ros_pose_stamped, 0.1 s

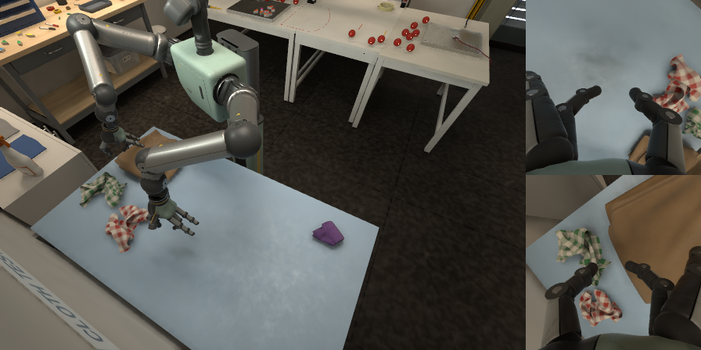R 516 -142 975, 18 -20 -96, -98 7 -19, 40, tips 0 -32 145, 23 101 130, 0 25 146, -23 103 129. L 536 344 975, 17 6 -98, 64 -76 7, 41, tips 0 33 145, 23 -101 131, 0 -26 146, -23 -103 129. Base. Camera 551 879 1824, -41 -44 -80, -74 68 0
right_pose: {position: {x: 0.5156, y: -0.1423, z: 0.9745}, orientation: {x: 0.669, y: -0.731, z: 0.134, w: 0.002}}
right_gripper: {position: 0.0395}
right_thumb: {thumb_x: 0.0000, thumb_y: -0.0324, thumb_z: 0.1450}
right_index: {index_x: 0.0230, index_y: 0.1014, index_z: 0.1299}
right_middle: {middle_x: 0.0000, middle_y: 0.0248, middle_z: 0.1459}
right_ring: {ring_x: -0.0230, ring_y: 0.1030, ring_z: 0.1287}
left_pose: {position: {x: 0.5365, y: 0.3443, z: 0.9745}, orientation: {x: 0.934, y: 0.345, z: 0.091, w: 0.001}}
left_gripper: {position: 0.0414}
left_thumb: {thumb_x: 0.0000, thumb_y: 0.0334, thumb_z: 0.1451}
left_index: {index_x: 0.0230, index_y: -0.1011, index_z: 0.1306}
left_middle: {middle_x: 0.0000, middle_y: -0.0257, middle_z: 0.1462}
left_ring: {ring_x: -0.0230, ring_y: -0.1028, ring_z: 0.1290}
base: {forward: 0.0000, left: 0.0000, turn_left: 0.000}

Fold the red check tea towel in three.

right_pose: {position: {x: 0.5325, y: -0.1289, z: 0.9743}, orientation: {x: 0.723, y: -0.676, z: 0.143, w: 0.002}}
right_gripper: {position: 0.0391}
right_thumb: {thumb_x: 0.0000, thumb_y: -0.0297, thumb_z: 0.1451}
right_index: {index_x: 0.0230, index_y: 0.1024, index_z: 0.1283}
right_middle: {middle_x: 0.0000, middle_y: 0.0275, middle_z: 0.1465}
right_ring: {ring_x: -0.0230, ring_y: 0.1027, ring_z: 0.1286}
left_pose: {position: {x: 0.5526, y: 0.3331, z: 0.9704}, orientation: {x: 0.945, y: 0.310, z: 0.102, w: 0.002}}
left_gripper: {position: 0.0358}
left_thumb: {thumb_x: 0.0000, thumb_y: 0.0297, thumb_z: 0.1447}
left_index: {index_x: 0.0230, index_y: -0.1029, index_z: 0.1283}
left_middle: {middle_x: 0.0000, middle_y: -0.0251, middle_z: 0.1458}
left_ring: {ring_x: -0.0230, ring_y: -0.1022, ring_z: 0.1294}
base: {forward: -0.0001, left: 0.0002, turn_left: 0.000}
